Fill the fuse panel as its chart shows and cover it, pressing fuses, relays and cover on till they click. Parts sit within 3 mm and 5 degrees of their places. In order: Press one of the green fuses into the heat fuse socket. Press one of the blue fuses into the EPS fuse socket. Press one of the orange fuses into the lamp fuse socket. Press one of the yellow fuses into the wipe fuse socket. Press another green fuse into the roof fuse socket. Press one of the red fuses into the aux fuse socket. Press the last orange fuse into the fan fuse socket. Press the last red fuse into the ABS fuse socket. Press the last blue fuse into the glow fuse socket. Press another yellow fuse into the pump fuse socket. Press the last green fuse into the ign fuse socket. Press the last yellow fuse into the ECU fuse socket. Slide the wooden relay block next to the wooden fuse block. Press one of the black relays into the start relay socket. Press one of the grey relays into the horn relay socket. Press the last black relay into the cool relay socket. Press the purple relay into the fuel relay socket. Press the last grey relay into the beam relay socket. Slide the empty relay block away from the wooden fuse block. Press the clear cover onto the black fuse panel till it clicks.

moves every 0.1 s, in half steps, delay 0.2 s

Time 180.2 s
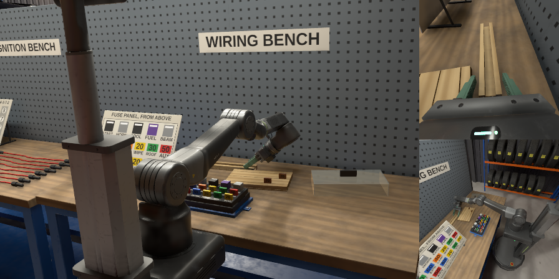C516 R531660700428562531540500592060e517591612

hold
R499498498500500500480
hold
hold
hold
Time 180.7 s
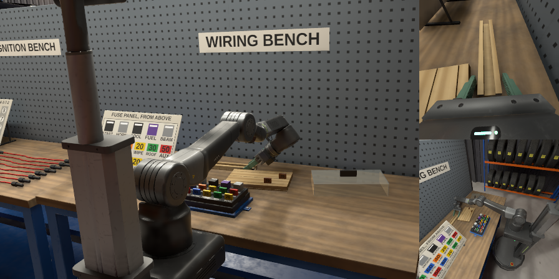C516 R531662700428562531540500592060e517593612

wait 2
R493498499
R484498502
R469498509
R455496517
R442496522
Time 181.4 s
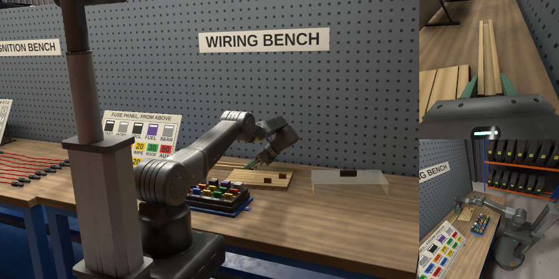C516 R529662701428562532540500592050e516592613

R432498524500502500500
R426498526
R425498527
R425498527
R425496527
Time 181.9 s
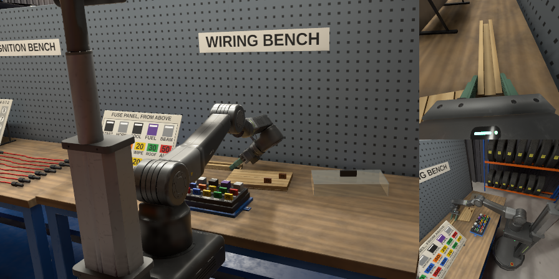C516 R513662707429562532541500591050e508585616

R425496527500502500500
R425498527
R425498527
R425498527
R425496527500502500500
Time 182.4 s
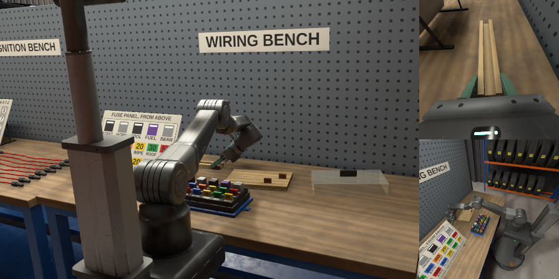C516 R492662715429562533542500591050e496582621

R425496527
R426498526
R426498526
R432498524
R439498521
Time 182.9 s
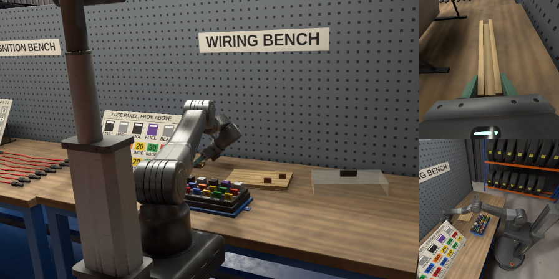C516 R471662724429562533543500590050e484583624

R454500515
R467498509
R482498503500502500500
hold
R499498498
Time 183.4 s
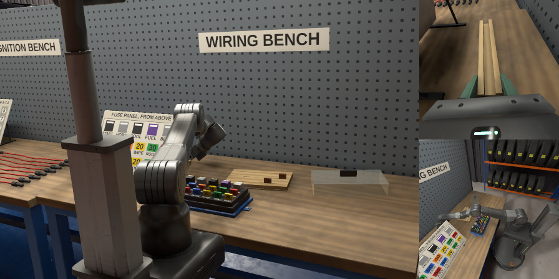C516 R457662730429562533543500590050e476586627

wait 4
R503498497
hold
hold
hold
R501498497500500500513
hold
hold
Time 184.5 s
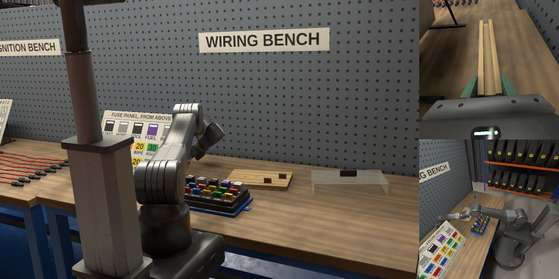C516 R456662730430562534543500590050e475586627

hold
hold
hold
R508490492
R522478486
R539464479
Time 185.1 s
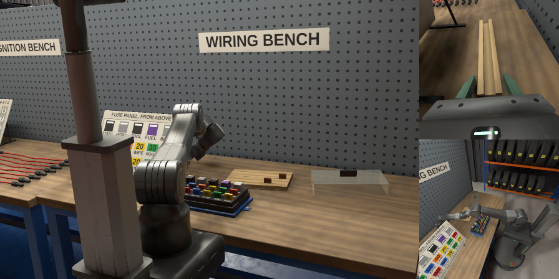C516 R456662730430562534543500590063e475586627

R548458474
R553458471
R556464468
R564474462498498496497
R574482454495494489500
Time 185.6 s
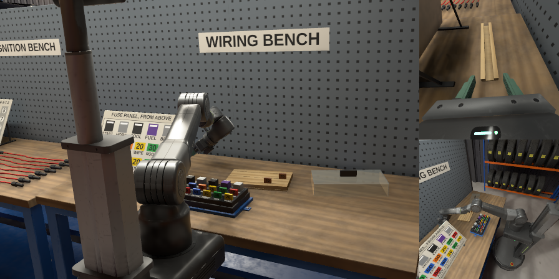C516 R468652724430562534544500590063e481576623

R584488446494494485500
R588490442491494484500
R593490442491494484496
R593492442493494483500
R593490442494494485500
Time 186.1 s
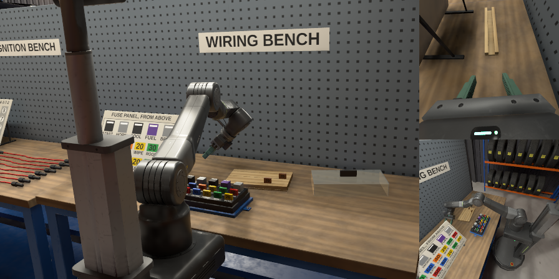C516 R490649711436571528540500592056e490567618

R592490440494494485500
R593492442493494483496
R593492442493494483500
R593492442494494485500
R593490442496496484500
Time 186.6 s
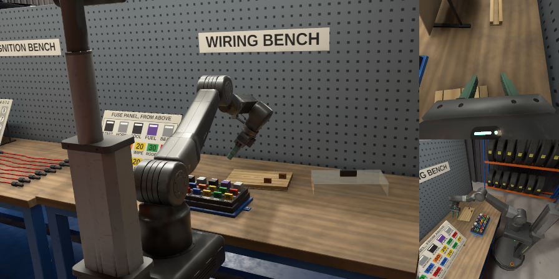C516 R516647695446581520534500594052e500561612

R593490442495496483496
R591490443493494483500
R591492443494494485500
R593492442496494484500
R593490442495494483496
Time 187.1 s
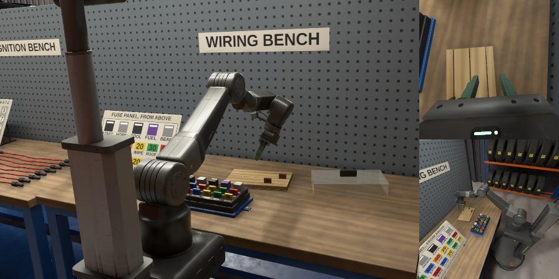C516 R542644679457589513530500595048e509558605

R591490443495496483500
R591490443496496484500
R593490442496494484500
R593490442495494483496
R591490443495494483500
